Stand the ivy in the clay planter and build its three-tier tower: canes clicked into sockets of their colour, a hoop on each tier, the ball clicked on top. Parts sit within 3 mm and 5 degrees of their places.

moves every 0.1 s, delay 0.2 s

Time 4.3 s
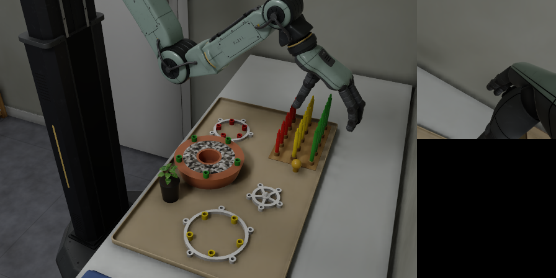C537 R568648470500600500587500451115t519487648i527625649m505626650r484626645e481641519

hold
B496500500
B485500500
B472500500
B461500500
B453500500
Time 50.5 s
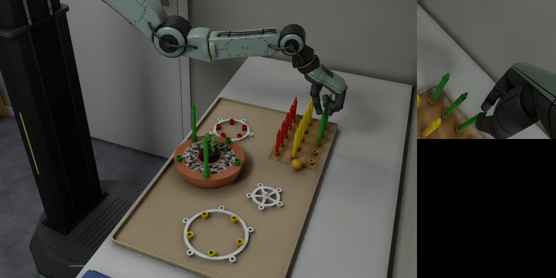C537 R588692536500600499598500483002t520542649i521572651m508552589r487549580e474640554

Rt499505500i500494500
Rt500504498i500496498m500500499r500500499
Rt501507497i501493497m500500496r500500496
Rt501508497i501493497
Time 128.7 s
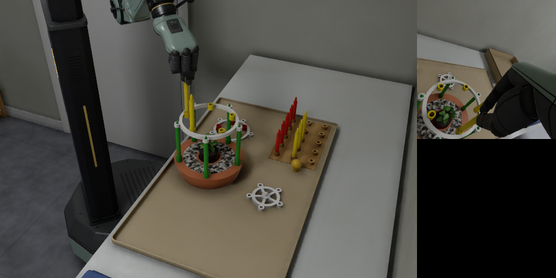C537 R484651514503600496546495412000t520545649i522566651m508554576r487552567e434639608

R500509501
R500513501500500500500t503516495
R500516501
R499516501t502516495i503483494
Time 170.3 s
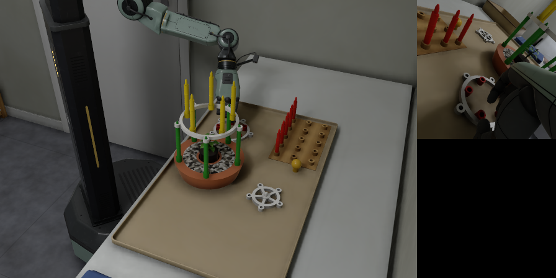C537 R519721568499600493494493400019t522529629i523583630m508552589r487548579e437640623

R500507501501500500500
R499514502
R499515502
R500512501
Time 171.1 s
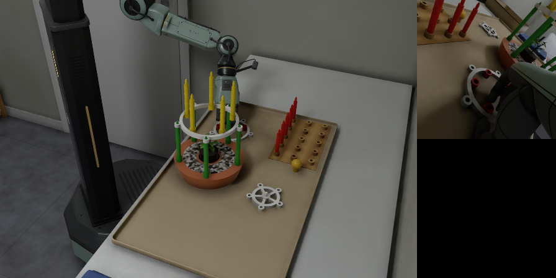C537 R518727568499600494494494400019t522529629i523583630m508552589r487548579e439639623

Rt500505500i500495500
hold
Ri501495500
Rt500502500i501495500
Ri501495500
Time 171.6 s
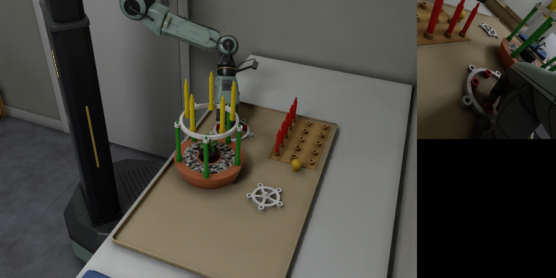C537 R518727568499600494494494400013t522533629i523578630m508552589r487548579e439639623

Rt500502500i500498500
Rt500500499
Rt500503498i500497498m500500498r500501498
Rt501505498i501494497m500499496r500500496
R500499500t501506498i501494497
R500496500t500507498i501493497m500500496r500500497
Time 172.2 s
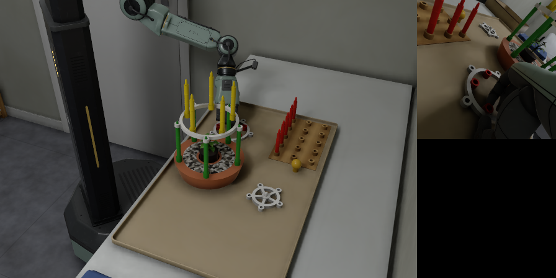C537 R518727568499600494494494400009t522535628i524574630m508553588r487549578e439639623

R500492500m500500496r500500497
R500487500i501492498m500500496r500500497
R500485500t501506498m500500496r500501497
R500485500m500500496r500501497
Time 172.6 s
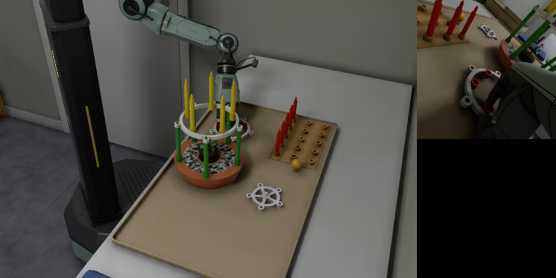C537 R518725568499600494494494400008t522536628i524574630m508552583r487548574e438640623

R499487500
R500493500i502493496m500501497r500501497
R500498500
hold
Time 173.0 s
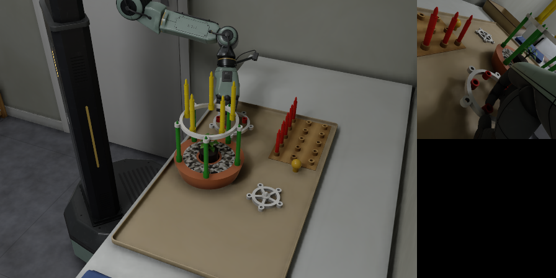C537 R518718568499600494494494400008t522536629i524573631m508552578r487549570e436640623

Rm500501499r500502499
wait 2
R500484499500499500500
R499468498500497500500
R498457497500496500500
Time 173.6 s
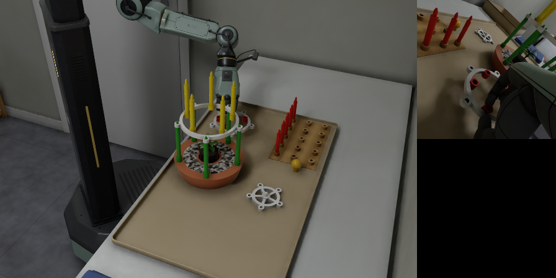C537 R518718568499600494494494400008t522536629i525573631m508554576r487552568e436640623

R498451496500495500500
R498447495500495500500
R498447495500495501500
R498448495500495501500
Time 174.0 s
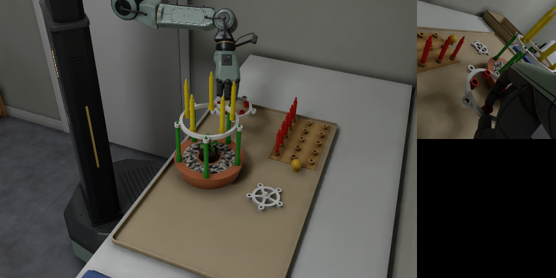C537 R518700567500600494500494400008t522536629i525573631m508554576r487552568e431640624

R498447495500495500500
R497447494499495500500
R495448491499495500500
R492450487500494501500
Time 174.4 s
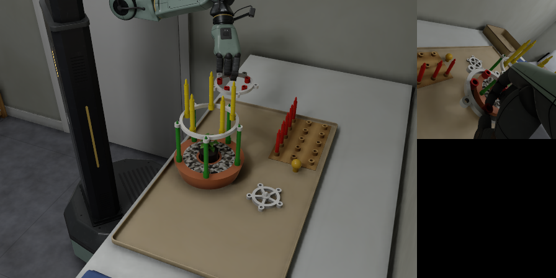C537 R517677565501600494508494400008t522536629i525573631m508554576r487552568e430640625

R489453482500493501500
R485458475500491500500
R481464469500489500500
R478472464500488501500
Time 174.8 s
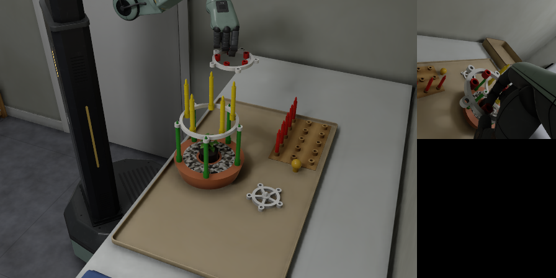C537 R513654559501600494518494402008t522536629i525573631m508554576r487552568e434640622

R476480460499489501500
R477490458499490500500
R478499456499491500500
R480509456499492500500
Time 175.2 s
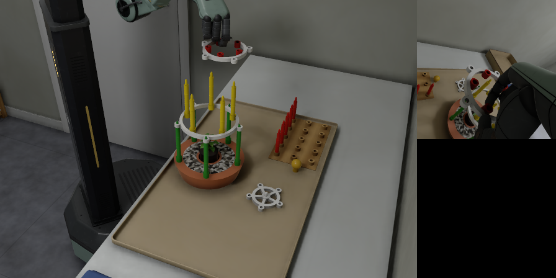C537 R504641543502600495535494406008t522536629i525573631m508554576r487552568e437639616

R482516458499492500500
R486519467499494500500
R491520479499497500500
R497513491
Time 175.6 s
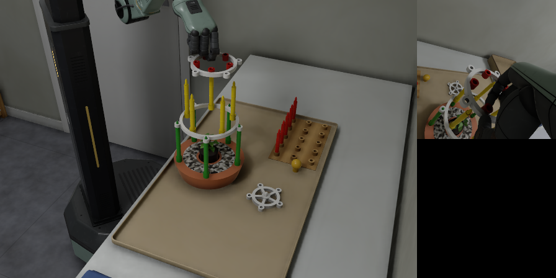C537 R495644524502600495548494412008t522536629i525573631m508554576r487552568e437638609

R500505499
hold
hold
R501503499
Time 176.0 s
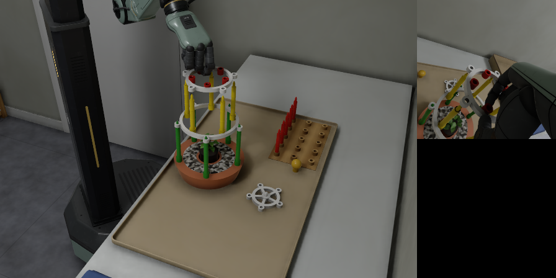C537 R493650518503600494550494414008t522536629i525573631m508554576r487552568e435638609

R501505499500499500500
R500506500
R500506500
R500505500
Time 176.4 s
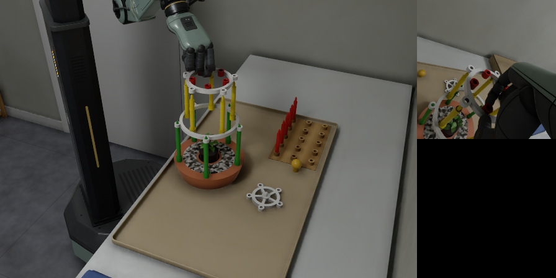C537 R493651517502600494551494414008t522536629i525573631m508554576r487552568e435638609

R500505500
R500506500501500501500
R500507500
R500506500501500501500
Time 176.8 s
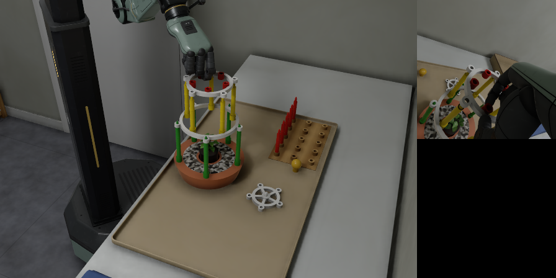C537 R493653517503600494551494414008t522536629i525573631m508554576r487552568e435639610

R500506500502500501500
R500504500
hold
hold
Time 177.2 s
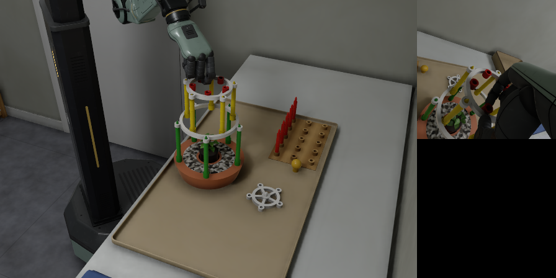C537 R493656517501600497551497414009t523536629i525573630m508554576r487552568e435639609

Rt501505498i500495498
Rt500502499i500498499
Rt500499500i501500500
Ri500501500
Rt500499500i500501500
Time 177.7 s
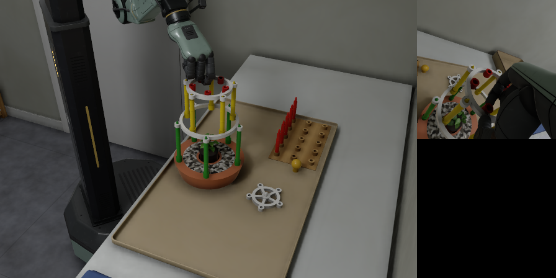C537 R493656517501600497551497414009t523536629i524574630m508554576r487552568e435639609

Rt500499500i500501500
Rt500496500i500503500
Rt500492501i499509500m500499504r500498503
Rt500494500i499507500m500500507r500499506
Rt500499500i499504500m500500507r500499506
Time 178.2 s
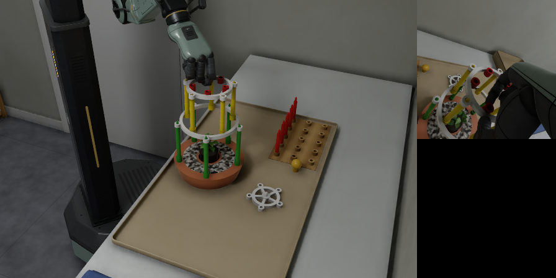C537 R493657517501600497551497414013t523533629i525576630m508554576r487552568e435639610

R500498500m500500507r500499506
R500489500i499500500m500499506r500498505
R500479500m500499505r500498505
R500477500r500499503
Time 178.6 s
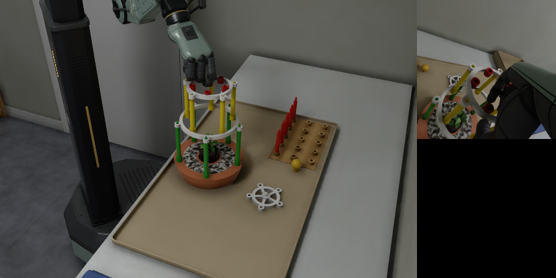C537 R493657517501600497551497414020t522529629i523583630m508553584r487550575e435639609

R500480500
R500489501
hold
hold
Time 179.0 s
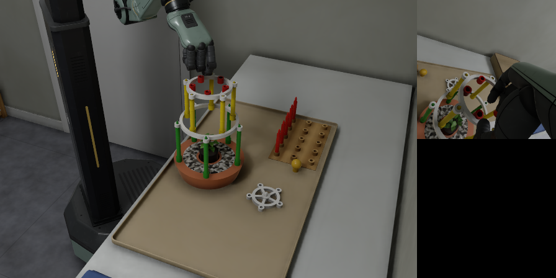C537 R493648517501600497551497414019t523529629i523583630m508552589r487548580e437638606

hold
hold
hold
R500500499
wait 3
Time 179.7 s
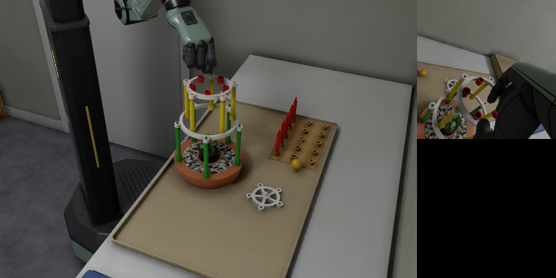C537 R493647517501600497551497414019t523529629i523583630m508552589r487548580e437637605

Rt500500501i500501502
Rt500493510i498510512
Rt500478518i496525518
Rt499466516i498533514
Rt498468507i500526505
Rt498481501i501515499
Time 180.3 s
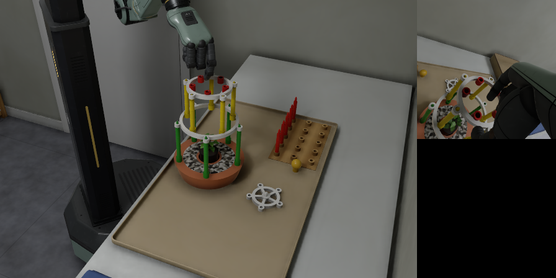C537 R493647517501600497551497414045t523514645i519604647m508552589r487548580e437637605

Rt498492499
hold
hold
Rt500499500
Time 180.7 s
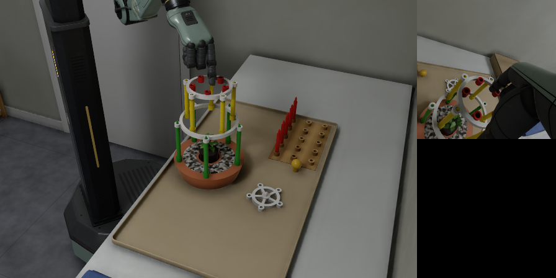C537 R493647517501600497551497414081t520488648i520625648m508552589r487548580e437637605

hold
hold
R512490502500504500500t500502501i500492502
R525480504500509500500t500506501i500489501
R537476505500512500500t500508501i500487501
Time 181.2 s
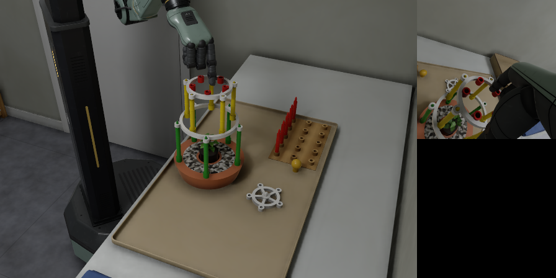C537 R493646517501600497550497413082t519487647i520625648m508552589r487548580e437637605

R545478507501513500500t500510500i500490500
R547493509501508500500t500510500i500490500
R546510511500501500500t500510500i500490500
R541525512500494500500t500510500i500490500
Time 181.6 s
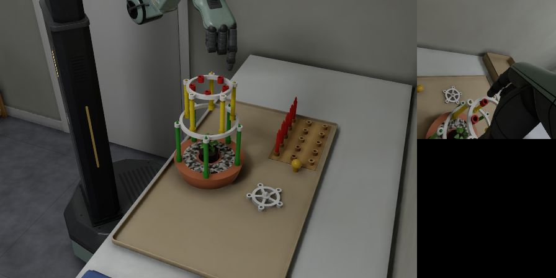C537 R511637520500600498534498406063t520498649i520608650m508552589r487548580e449634599

R537534511500489500500t500511500i500490500
R533541511501487499500t500511500i500489500
R531544509501487499500t500511500i500489500
R530546507500486499500t500511500i500489500
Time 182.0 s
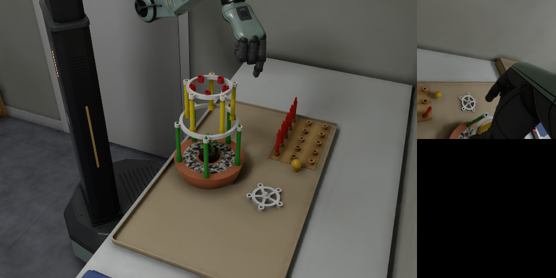C537 R529649525499600498544499410043t520511649i520595650m508552589r487548580e455633600

R528547504500486499500t500510500i501490500
R526547500500486499500t500510500i501490500
R524547496500486499500t500510500i500495500
R521547493500486499500t500510500i500496500
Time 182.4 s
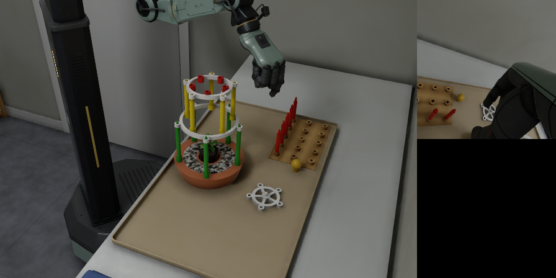C537 R542669528499600499561500421023t520525649i521581650m508552589r487548580e455633602

R519545491500487499500t500502499i500496499
R513538492500490498500t500499500i500498500
R507529494500494498500t500502500
R502517497t500502500
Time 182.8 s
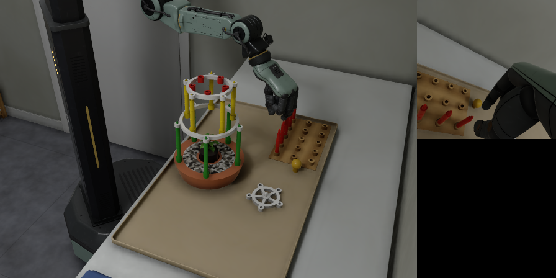C537 R552689525498600500576501435011t520533648i521575650m508552589r487548580e460630597

Rt500508498i501493498m500500498r500500498
Rt500502500i500501500m499500500r500500501
Rt500502500i500498500r499500500
Rt500505499i500495499m500500498r500501498
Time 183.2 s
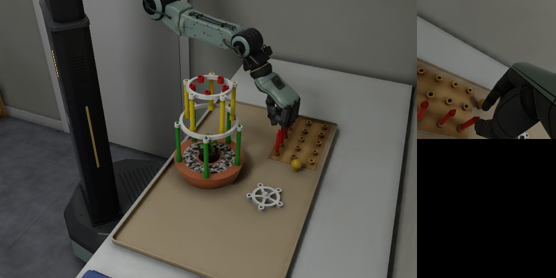C537 R553695524500600500578500437006t520537648i521572649m508552588r487548579e462629595

Rt500499501i500502501m500500501r500501500
Rr500500501
Ri499505501
Rt500499500
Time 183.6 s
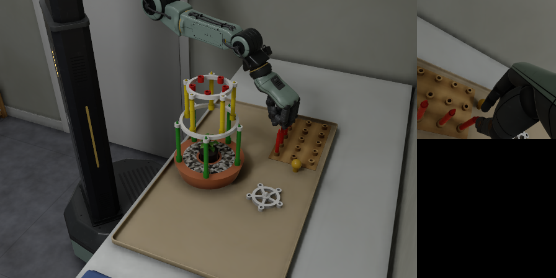C537 R553695524500600500578500437005t520538648i521573650m508552589r486549579e462629595

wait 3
R500507500
R500514500t500502500i500498500
R500515500t500503499i500497499m500500499
R500511500t500507498i501493498m500500497r500500497
